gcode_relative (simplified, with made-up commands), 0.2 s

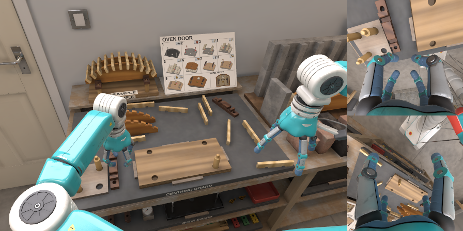R 354 22 1112, 0 0 -100, 0 100 0, 126, tips 0 -73 123, 72 0 123, 0 72 123, -72 0 123. L 471 474 957, 0 0 -100, 65 -76 0, 40, tips 0 27 123, 27 0 123, 0 -27 123, -27 0 124. Base. Camera -22 353 1551, 76 -8 -64, -8 -100 3

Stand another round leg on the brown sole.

T2 G91 G1 X-6.9 Y46.6 Z-2.8 A-0.2 B0.1 C4.3 S40.5
